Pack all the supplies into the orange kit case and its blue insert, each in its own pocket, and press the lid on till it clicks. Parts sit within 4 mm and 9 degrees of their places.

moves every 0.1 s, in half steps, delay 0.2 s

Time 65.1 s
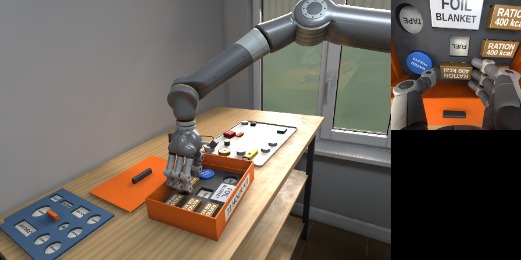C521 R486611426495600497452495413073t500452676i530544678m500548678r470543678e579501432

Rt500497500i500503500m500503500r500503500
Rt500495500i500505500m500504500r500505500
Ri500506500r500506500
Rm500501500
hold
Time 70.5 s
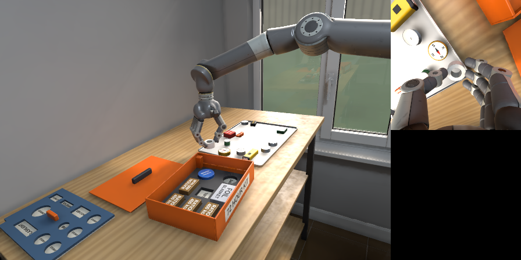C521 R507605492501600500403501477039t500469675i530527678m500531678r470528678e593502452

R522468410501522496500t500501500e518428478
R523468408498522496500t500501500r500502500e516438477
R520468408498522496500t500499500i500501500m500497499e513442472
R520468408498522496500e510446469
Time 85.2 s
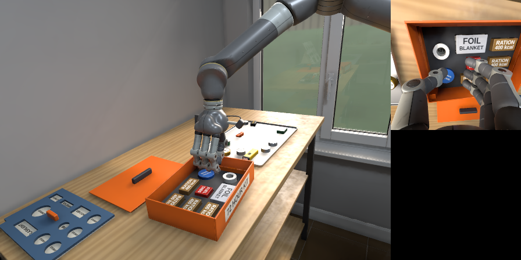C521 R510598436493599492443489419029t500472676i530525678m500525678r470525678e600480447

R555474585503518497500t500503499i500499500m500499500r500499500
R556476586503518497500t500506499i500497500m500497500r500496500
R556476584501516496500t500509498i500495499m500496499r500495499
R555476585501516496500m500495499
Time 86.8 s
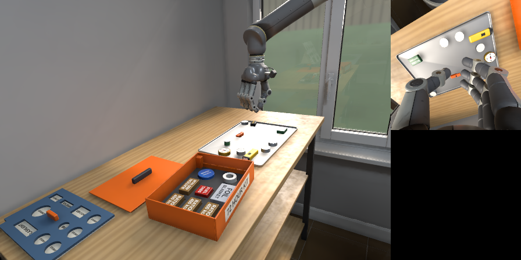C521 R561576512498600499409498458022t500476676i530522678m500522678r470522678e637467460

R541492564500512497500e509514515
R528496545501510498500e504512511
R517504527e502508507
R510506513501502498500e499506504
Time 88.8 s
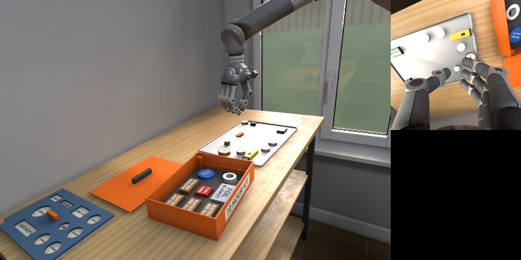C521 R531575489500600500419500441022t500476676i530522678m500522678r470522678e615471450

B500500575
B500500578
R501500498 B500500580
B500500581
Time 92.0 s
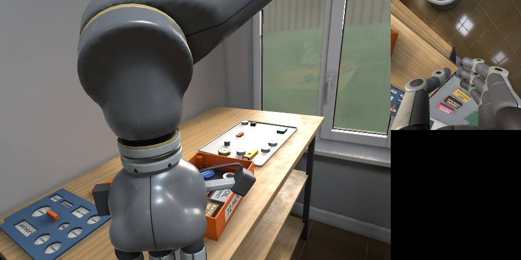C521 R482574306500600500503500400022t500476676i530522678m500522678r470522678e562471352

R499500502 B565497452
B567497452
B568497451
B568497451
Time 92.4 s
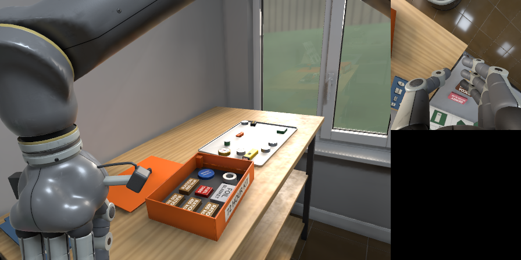C521 R452574316500600500488500401022t500476676i530522678m500522678r470522678e538471350

B567497452
B565497453
B562497455
B557498459
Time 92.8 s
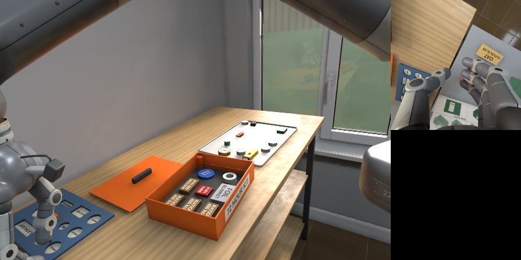C521 R422574331500600500473500404022t500476676i530522678m500522678r470522678e512471351

B551498464
B545498467
B539498472
R500500500 B531499479
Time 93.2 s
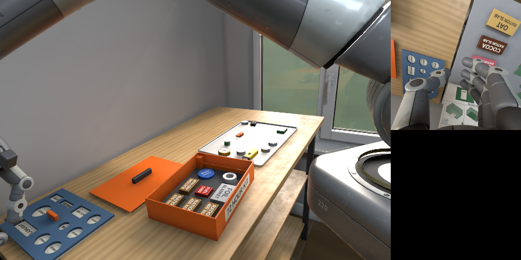C521 R401574346500600500462500408022t500476676i530522678m500522678r470522678e493471355

B523499485
R504498495 B515499489
B507499495
hold
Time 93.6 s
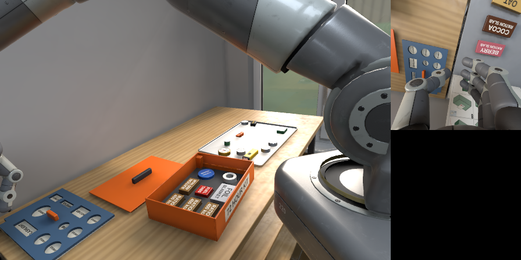C521 R391575352500600500457500410022t500476676i530522678m500522678r470522678e484471357

hold
hold
R499500502
hold
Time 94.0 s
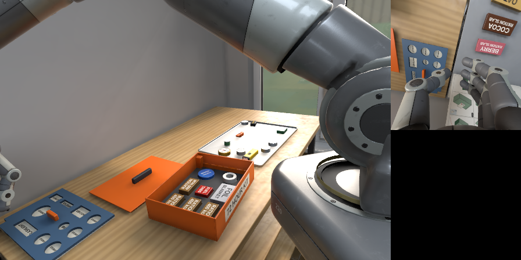C521 R391574352500600500457500410022t500476676i530522678m500522678r470522678e484471357

hold
hold
hold
R498494512
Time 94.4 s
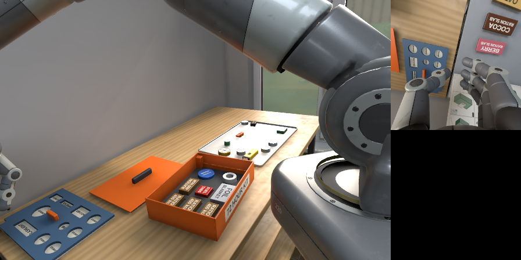C521 R391574353500600500457500410022t500476676i530522678m500522678r470522678e484471357

R496492525500502500500
R491510549500506500500
R489534571500508500500r500499500
R487552582500508500500
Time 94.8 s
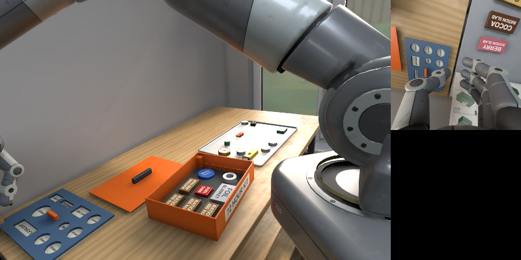C521 R390574359500600500455500411022t500476676i530522678m500522678r470522678e483472359

R485560586500508500500
R485562586500508500500
R486564584502508501500
R486566581500508503500
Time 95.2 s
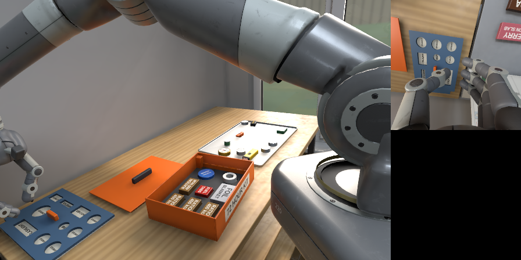C521 R387587377501600500449500414022t500476676i530522678m500522678r470521678e479485365

R486564578500508503500
R488560570502506501500
R490552556502504501500
R493540538502504501500
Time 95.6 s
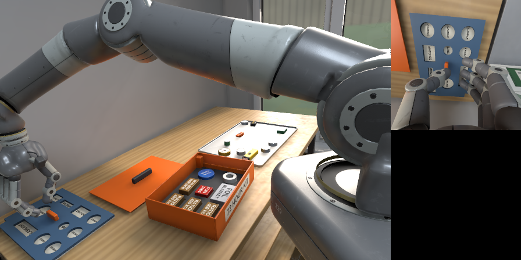C521 R385601395501600499444500417022t500476676i530522678m500522678r470521678e475501370

R494528523
R497516510
hold
R500500500
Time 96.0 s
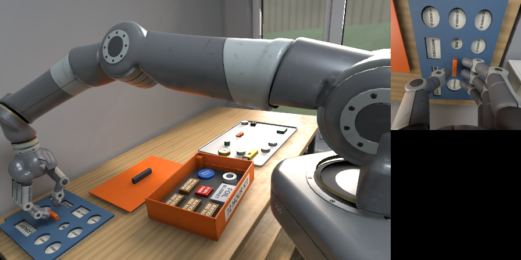C521 R384608401500600500443500418022t500476676i530522678m500522678r470521678e473510371

hold
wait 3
R502508501
R503518503
R502524501
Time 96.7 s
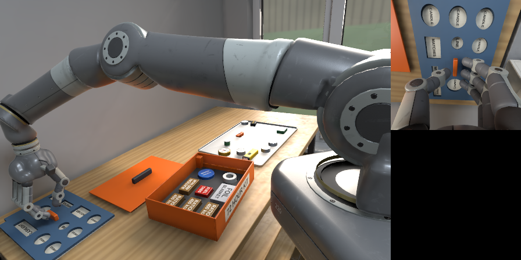C521 R383608401500600500443500418022t500476676i530522678m500522678r470521678e473510371

R500522500
R501518498
R500512500
R500506500
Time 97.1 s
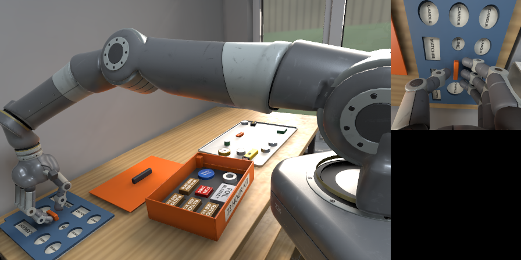C521 R384613401500600500443500418022t500476676i530522678m500522678r470521678e472513371

hold
Rr500501500
Rt500504500i500496500m500496500r500496500
Rm500495500r500495500
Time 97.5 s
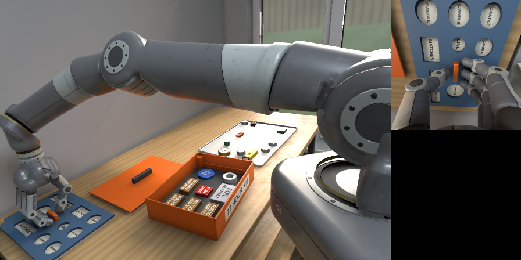C521 R384614401500600500443500418022t500476676i530522678m500522678r470521678e472513371

Rt500504500i500495500
Rt500504500i500495500m500495500r500495500
Rt500504500i500495500m500495500r500495500
Rt500504500i500495500m500495500r500495500
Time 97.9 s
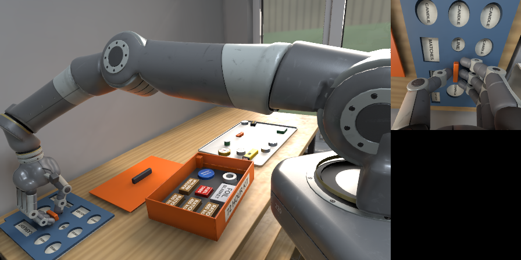C521 R384614401500600500443500418013t500480676i530517678m500516678r470516678e472513371

Rt500504500i500495500m500500499r500495500
Rt500499500i500498500m500501500r500499500
Rt500507497i500497498m500495498r500496498
Rt500515493i500493496m500490497r500492496
Rt500521490i500490495m500488496r500489495
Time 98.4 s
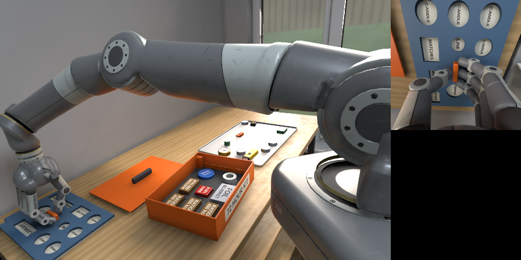C521 R384614401500600500443500418009t500482676i530513678m500515678r470512678e472513371

Ri500490496
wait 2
R502484501
R506466502500502500500e512474510
R523444503500508500500
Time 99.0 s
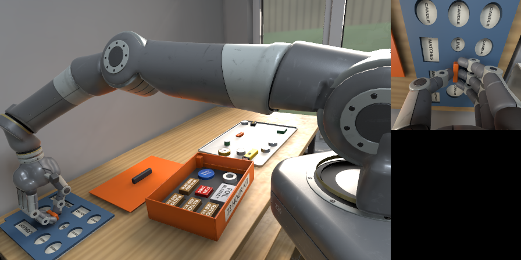C521 R384614401500600500443500418006t500484675i530512677m500514678r470511678e473512371

R543428507500516500500
R566430510500524500500
R587446514500530500500
R597464517498534499500
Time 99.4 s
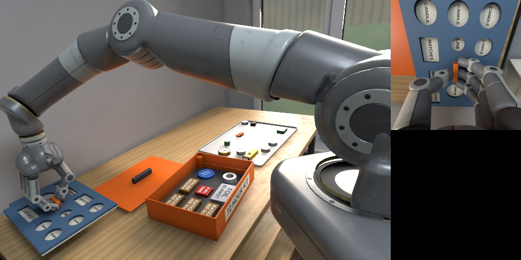C521 R393600403500600501434500425006t500484675i530512677m500514678r470511678e481494376

R600476516498536499500
R600484516498538499500e566434517
R600488516498538499500
R601490518498536499500
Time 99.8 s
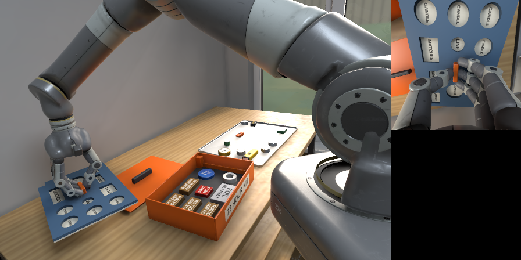C521 R415595406499600501416500446006t500484675i530512677m500514678r470511678e497476380

R600490516498536499500
R600490516498536499500
R600490516498536499500
R600490516500536497500
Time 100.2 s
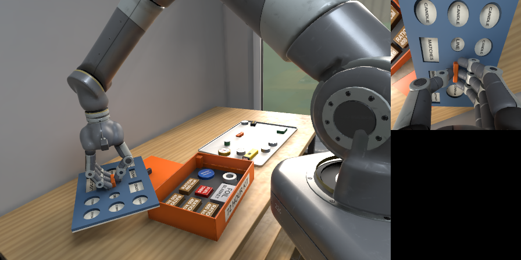C521 R437593409499600501404499472006t500484675i530512677m500514678r470511678e511463379

R600490516500536497500
R598490515498534499500e553466491
R600490516498534499500e553468491
R600492516498536499500e550470486
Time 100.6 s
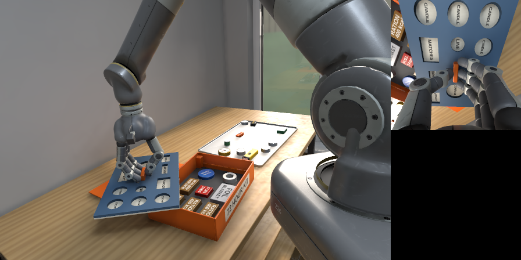C521 R460591413499600501400499500006t500484675i530512677m500514678r470511678e522454376

R600492516498536499500
R597494517498536499500
R597498517501536498500
R588506515501532498500
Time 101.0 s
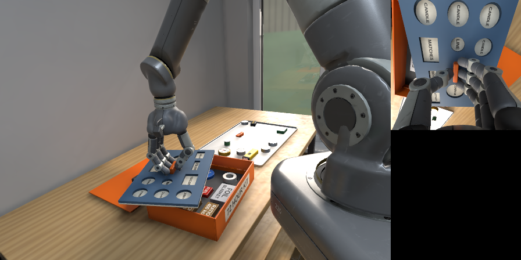C521 R482590416499600500404499528006t500484675i530512677m500514678r470511678e533448373

R574510511498526499500
R551516507498518499500
R527520504500510500500t500518492m500488495
R510514500
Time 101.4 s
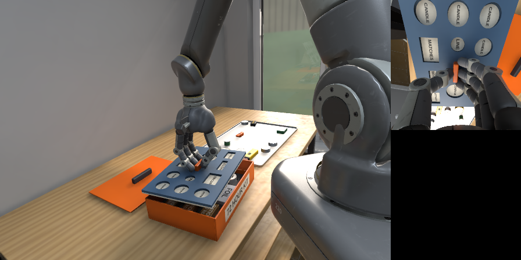C521 R499592419500600500412500547006t500484675i530512677m500514678r470511678e539446371

hold
hold
R500498500
hold
hold
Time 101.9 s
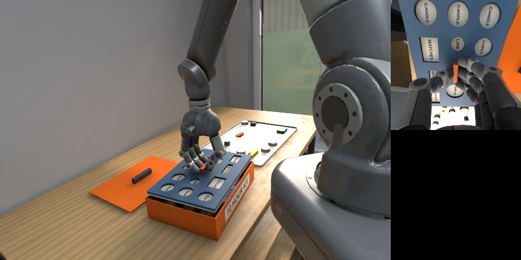C521 R500594419500600500412500548006t500484675i530512677m500513678r470511678e538446372

R500498500
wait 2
R500504500500502500500
R500510500502502501500
R498512499
R498510499
R500510500
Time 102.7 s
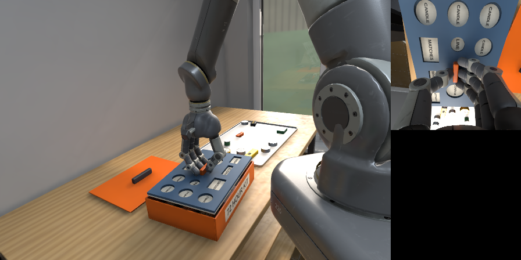C521 R500596419499600501413499549006t500484675i530512677m500513678r470511678e538447373

R500512500
hold
R502502501
hold
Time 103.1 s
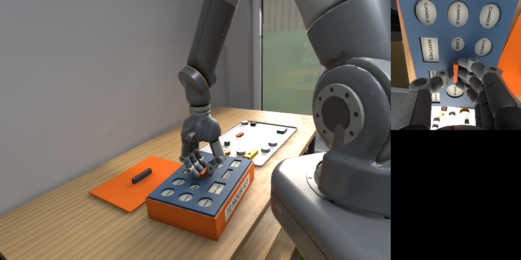C521 R500599419499600501413499549006t500484675i530512677m500513678r470511678e537448375

hold
hold
hold
R501508498
R501518498
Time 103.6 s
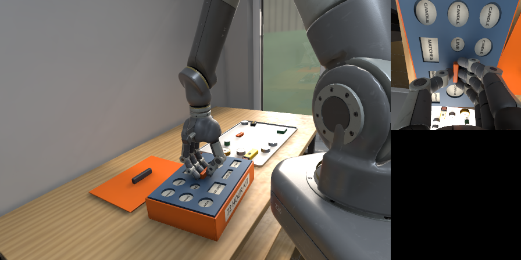C521 R500599419499600501413499549006t500484675i530512677m500513678r470511678e537449375

R500526500
R500526500
R500520500
R500514500
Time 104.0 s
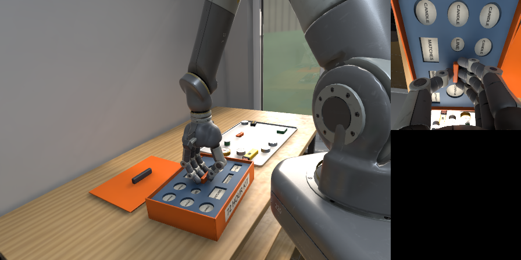C521 R500604419499600501413499549006t500484675i530512677m500513678r470511678e535451378

R500506500
hold
R501500498
hold
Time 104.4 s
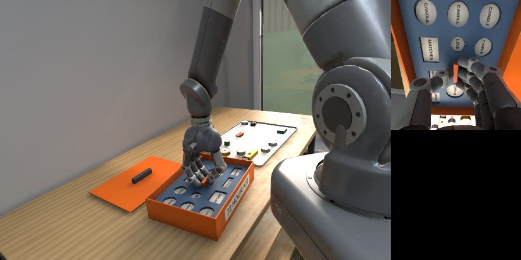C521 R500606419499600501413499549006t500484675i530512677m500513678r470511678e534453380

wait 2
R500500500t500509496i500495498m500494497r500495498
Rt500499500i500499500m500499500r500499500
Rt500498500i500502500m500501500r500502500
Rt500498500i500503500m500503500r500503500
Rt500497500i500504500m500504500r500504500
Rt500497500
Rt500497500
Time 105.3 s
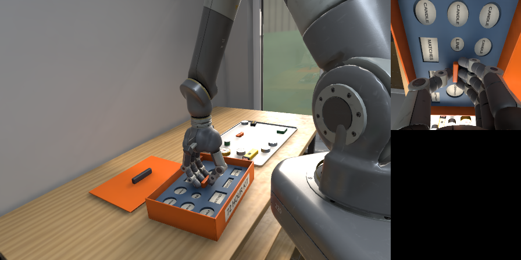C521 R500607419499600501413499549011t500481675i530515678m500516678r470513678e534453380

Rm500501500
R502492501t500498500
R502480504499502502500t500498500
R511470519499510502500t500500501i500502500m500501500r500504500
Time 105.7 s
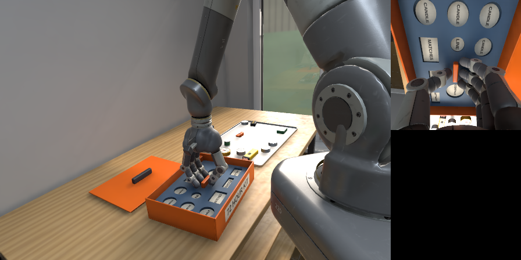C521 R500606419499600501413499549017t500478675i530517678m500518678r470516678e534452379

R523462542500520500500i500503500e528490494
R532464556498528499500t500492500i500510500m500509500r500511500e527496501
R537474566498532499500t500488500i500513500m500513500r500514500e520504511
R537484571500534500500i500511500r500511500e515510517
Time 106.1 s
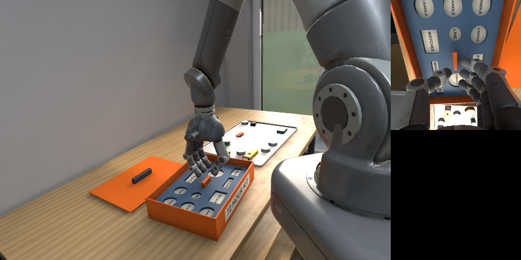C521 R505598427499600500421499561021t500477676i530521678m500521678r470521678e540450378

R537492571500534500500e512514523
R539494570500534500500e510518523
R539496570501534498500e508520525
R539498570501536498500
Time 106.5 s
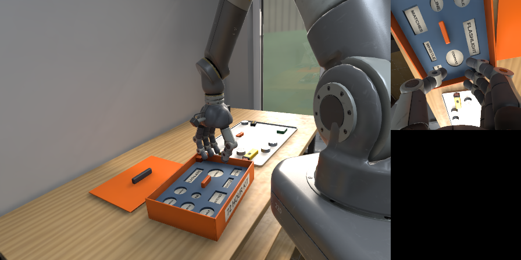C521 R514596443499600500439499579042t500466676i530532678m500532678r470532678e543453383

R539498570500536500500
R539498570500534500500
R539498570501532498500
R539500570501534498500
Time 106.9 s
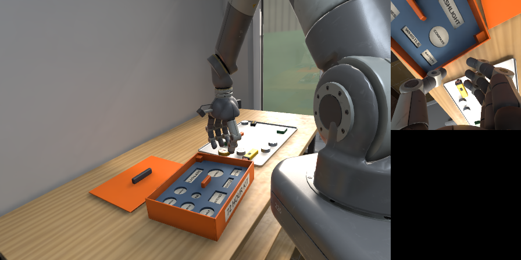C521 R523595459500600500463500593042t500466676i530532678m500532678r470532678e544459389

R539504570500534500500
R537512571502534501500
R539520570503534500500
R535530562501530498500
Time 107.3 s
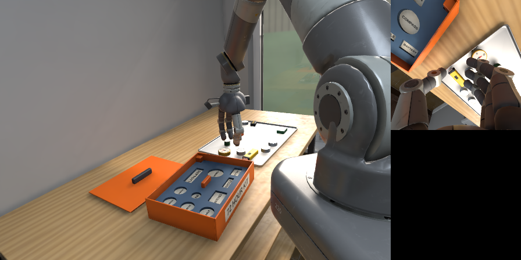C521 R531596474500600500489500599042t500466676i530532678m500532678r470532678e545468397

R527542550500524500500
R519544534502516501500
R509538515503508500500
R502524504
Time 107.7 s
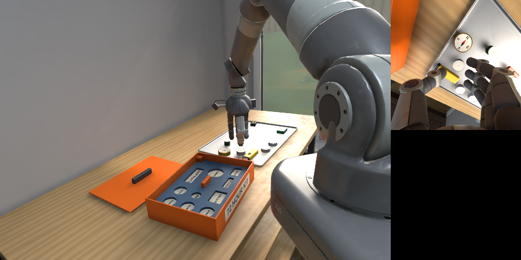C521 R538605486500600499508501600042t500466676i530532678m500532678r470532678e546480405

R500510500
hold
hold
hold
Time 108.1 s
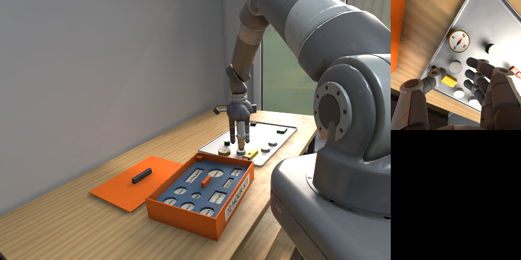C521 R538608486500600500509500600042t500466676i530532678m500532678r470532678e546482406

hold
R500510500
R501518498
R501524498
R502524501
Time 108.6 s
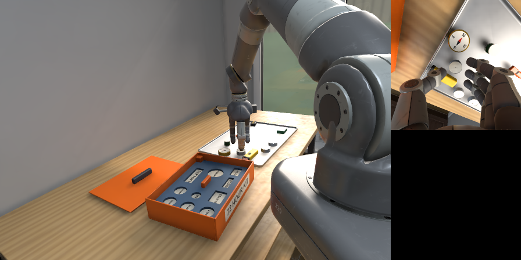C521 R538610486500600500509500600042t500466676i530532678m500532678r470532678e546483406

R502520501
R500514500
R500508500
hold
